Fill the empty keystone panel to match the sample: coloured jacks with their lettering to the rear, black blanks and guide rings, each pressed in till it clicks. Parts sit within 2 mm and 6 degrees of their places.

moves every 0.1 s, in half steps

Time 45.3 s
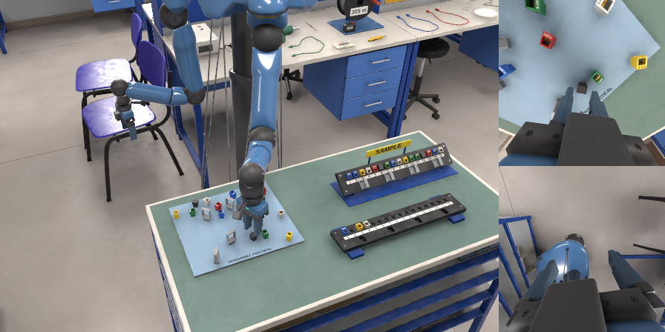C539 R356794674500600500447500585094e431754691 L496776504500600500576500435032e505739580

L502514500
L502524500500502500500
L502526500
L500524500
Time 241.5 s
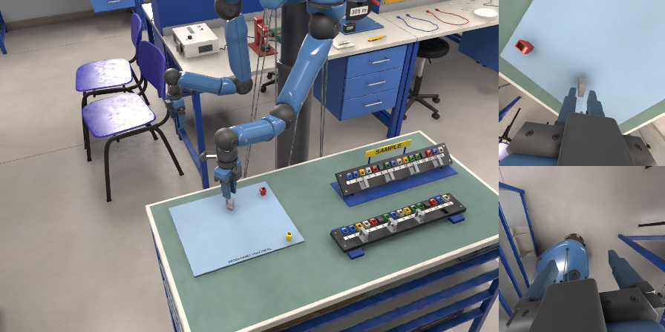C539 R408794695500600500448500585094e484754713 L475769541500600500446500416023e524730602

L498538500500498500500
L500530500
L502520500
L500512500500500502477
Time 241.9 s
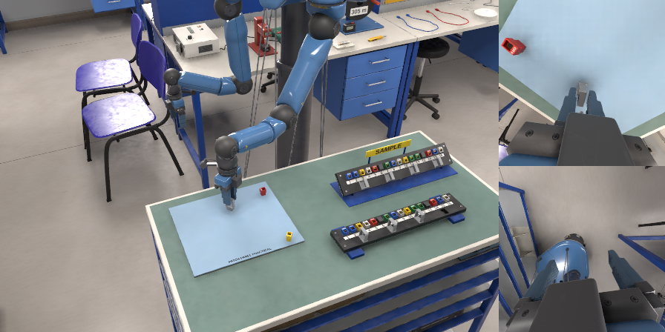C539 R408794695500600500448500585094e484754713 L475777541500600500447500415023e525730603

hold
L500502502500500500500
hold
L500500500
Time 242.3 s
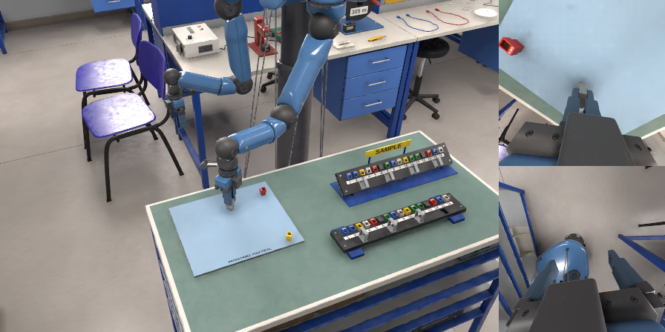C539 R408794695500600500448500585094e484754713 L475778541500600500447500415012e525731603

hold
hold
L500496500
L500492500
L500490500
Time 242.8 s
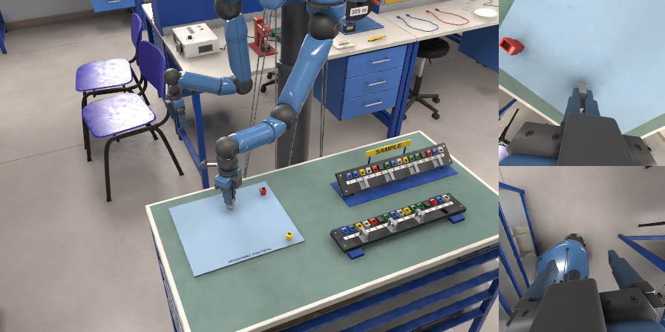C539 R408794695500600500448500585094e484754713 L475777541500600500447500415011e525731603

L502488500
L515488497500502500500
L532490491500504500500
L558492484498506502500
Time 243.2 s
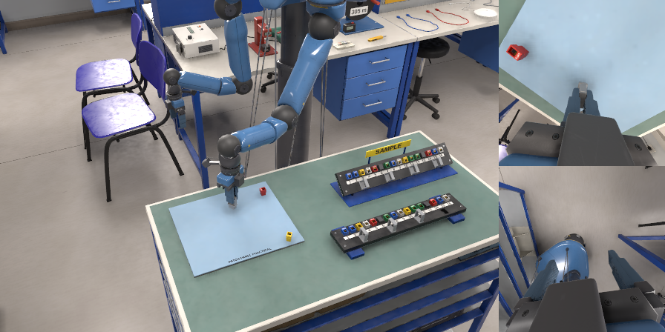C539 R408794695500600500448500585094e484754713 L478775540500600500446500416011e526731602

L585490476496508501500
L608490472493510503500
L623490471491512503500
L629490472489512502500
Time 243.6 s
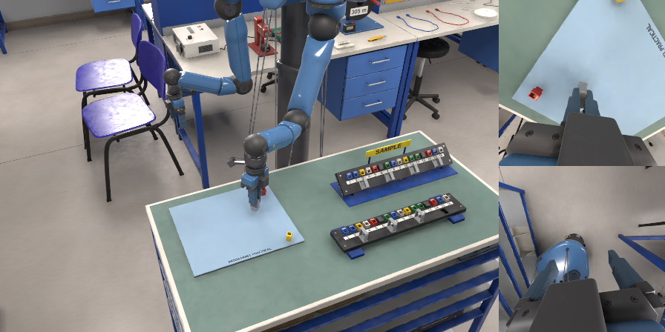C539 R408794695500600500447500585094e484754712 L501773534497600495440494420011e538738604

L630488474490512500500
L630488478488512498500
L629486480489512496500
L631486482490512496500
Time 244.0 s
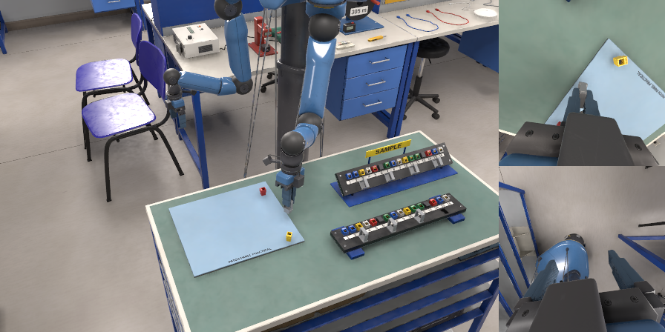C539 R408794695500600500448500585094e484754713 L529770529496599487432488427011e551743608

L633484485491512494500
L632482487491512492500
L632480489494512491500
L632480491495512491500
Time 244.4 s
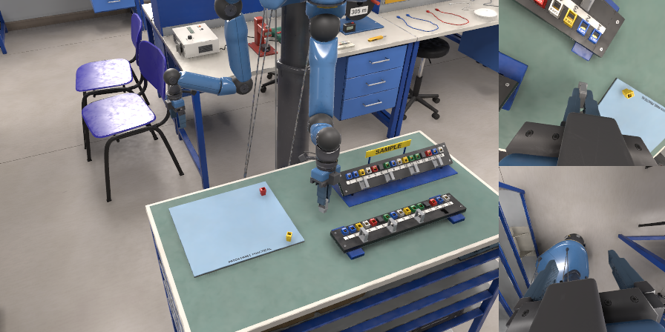C539 R408794695500600500448500585094e484754713 L558766526499598481425486435011e562744609

L632480491498512489500
L633480495500512490500
L635480497500512490500
L635482497502510490500
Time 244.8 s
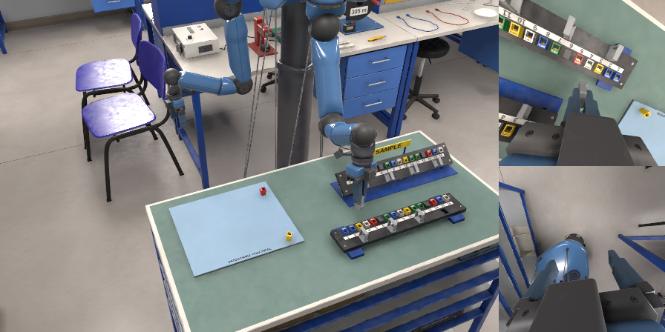C539 R408794695500600500448500585094e484754712 L588762525503598480419491443011e572742606

L632484499504510490500
L632486501505512493500
L632490501507512493500
L631496503509512495500
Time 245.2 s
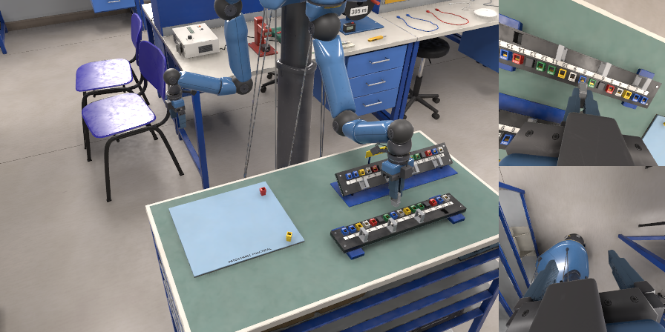C539 R408794695500600500448500585094e484754712 L617759525507598483414497450011e585736601

L631504507513512498500
L630514509516512503500
L625524508515512505500
L606528507513510504500
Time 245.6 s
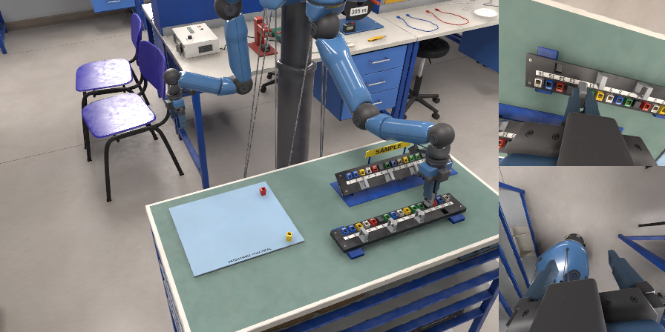C539 R408794695500600500448500585094e484754712 L645763527503600494409501458011e601724594

L582530506511508504500
L554528503508506503500
L532522502504502503500
L512512500
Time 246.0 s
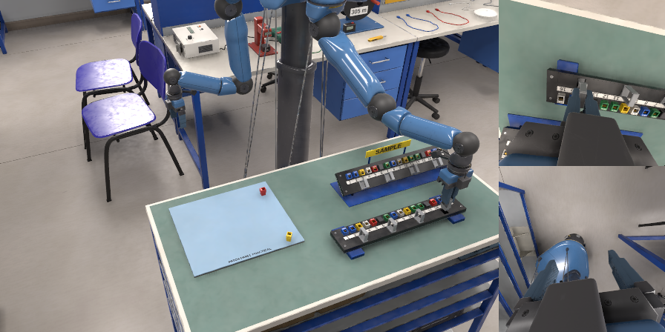C539 R408794695500600500448500585094e484754712 L659769528500600500407500462011e610713591

L502504500500500500500
hold
hold
L498502500
L498506500
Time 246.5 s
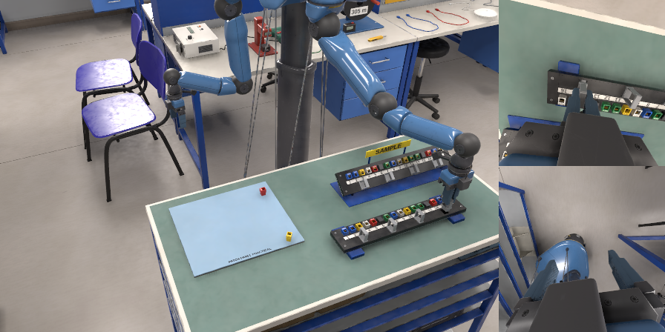C539 R408794695500600500448500585094e484754713 L659769528500600500407500462011e610713591

L498510500
L500510500
L500510500
L500510500
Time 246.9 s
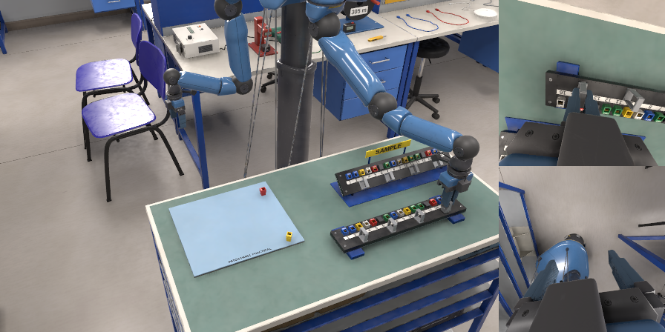C539 R408794695500600500447500585094e484754713 L659771528500600500407500462011e610713591

L500510500
L500512500
L500512500
L500510498
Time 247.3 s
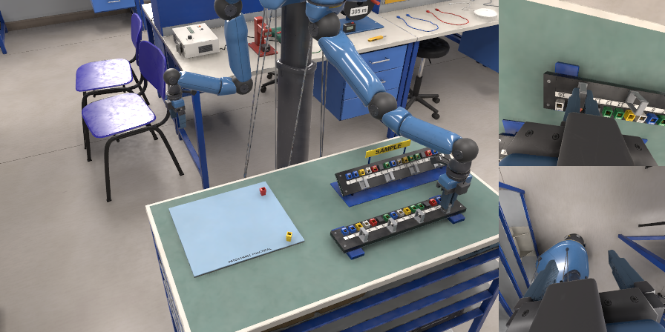C539 R408794695500600500448500585094e484754713 L659774528500600500407500462011e610713591

L500510500
L500512500
L500518500
L500522500
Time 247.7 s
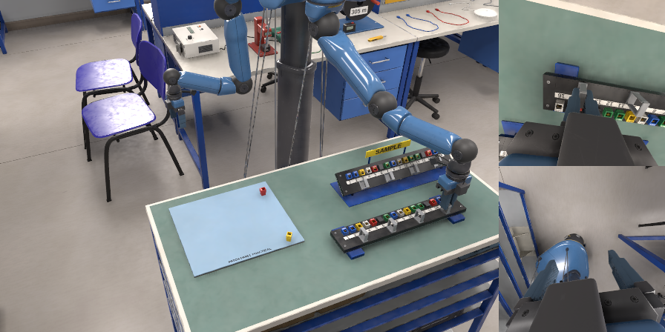C539 R408794696500600500448500585094e484754713 L659775528500600500407500462011e610712590

L500526500
L500532500
L503504496
hold
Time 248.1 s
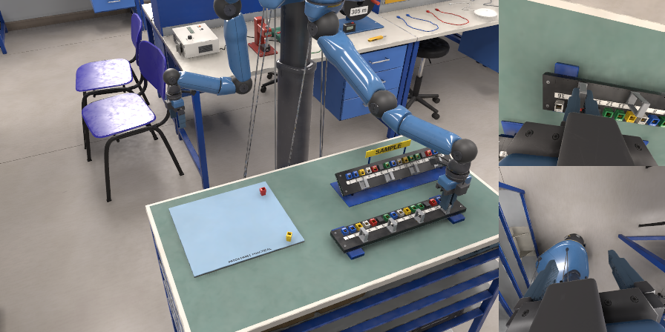C539 R408794696500600500448500585094e484754713 L659775528500600500407500462011e611712590

hold
L502504498
hold
hold
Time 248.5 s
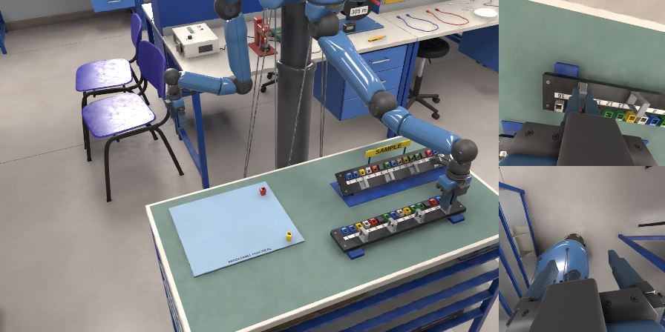C539 R408794696500600500448500585094e484754713 L659775528500600500407500462011e610713590

L500498498
L500494498
hold
hold
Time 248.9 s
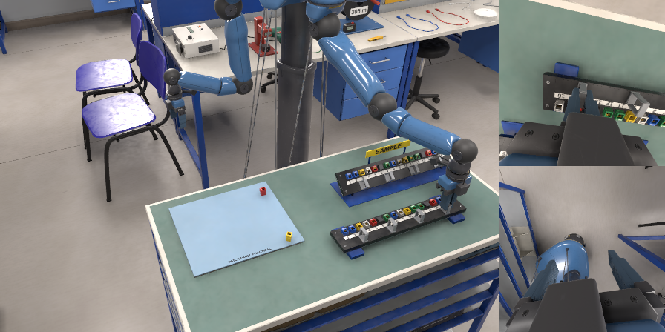C539 R408793695500600500447500585094e484754712 L659775528500600500407500462011e610713591

hold
L500498500
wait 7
L500500500500500500510
hold
hold
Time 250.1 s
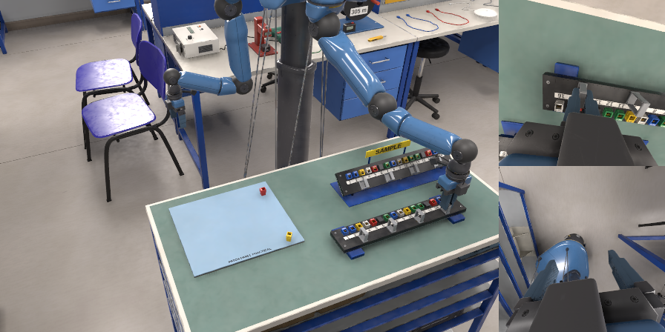C539 R408794695500600500448500585094e484754713 L659775528500600500407500462011e610713591

hold
hold
hold
L500492500
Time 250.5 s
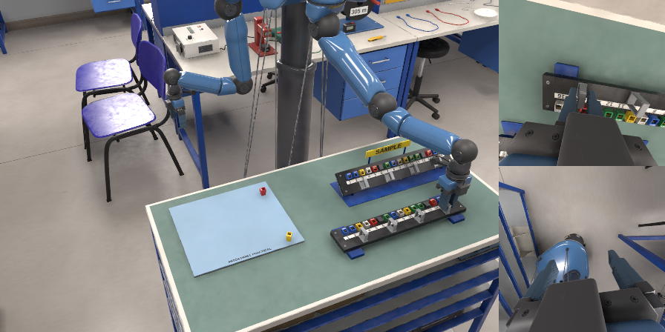C539 R408794695500600500448500585094e484754713 L659775528500600500407500462021e610713591

L502470498495500495500
L500448502491500492540
L484446520491500492540
L471450536489500492535
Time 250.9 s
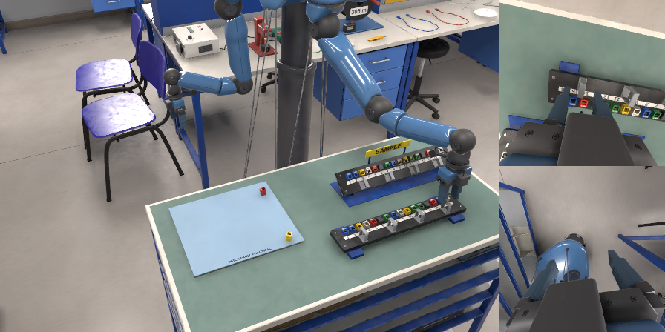C539 R408794695500600500448500585094e484754713 L658766529504600495407502462050e607720594

L466454545489500492500
L463452546489500492500
L471454536491500492500
L487462518493500495500
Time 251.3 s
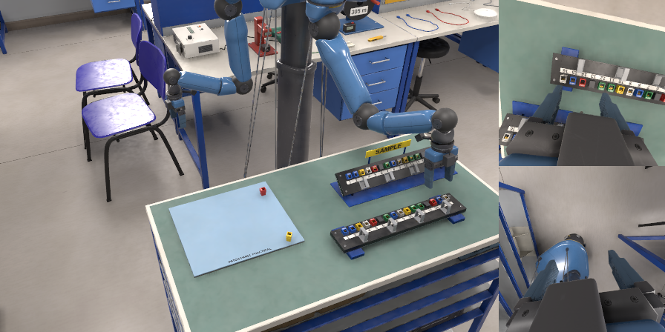C539 R408794695500600500448500585094e484754713 L651755538511598486408505462070e600732603

L497476504
hold
L502498498
hold
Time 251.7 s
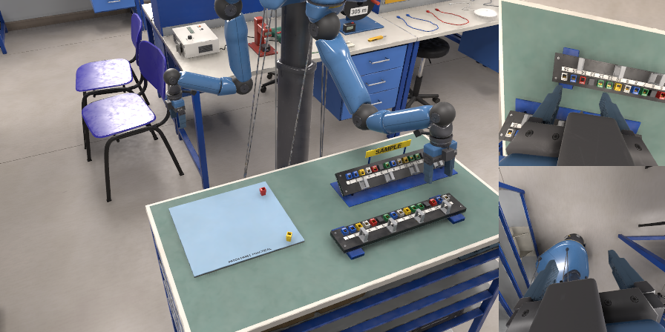C539 R408794695500600500448500585094e484754713 L651752538512598485408505462070e600732603

hold
hold
hold
hold
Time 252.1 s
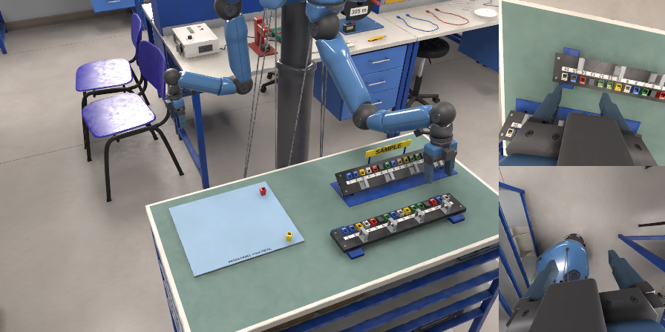C539 R408794695500600500448500585094e484754713 L651752538512598485408505462070e600731603

hold
hold
hold
hold
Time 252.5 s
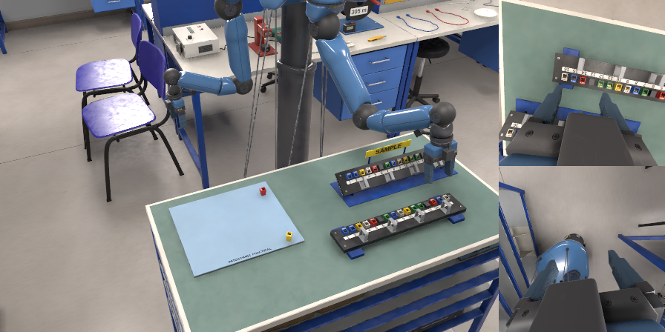C539 R408794695500600500448500585094e484754713 L651752538512598485408505462070e600731603

hold
hold
hold
hold
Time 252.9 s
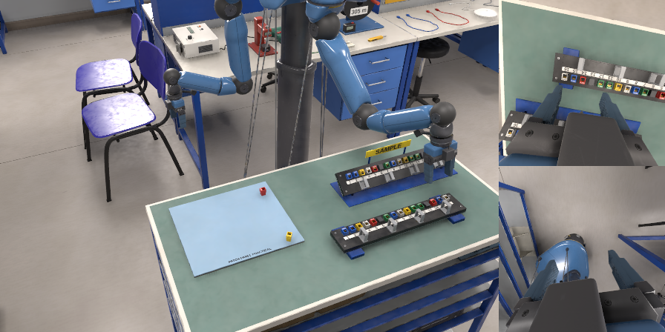C539 R408794695500600500448500585094e484754713 L651752538512598485408505462070e600731603

done
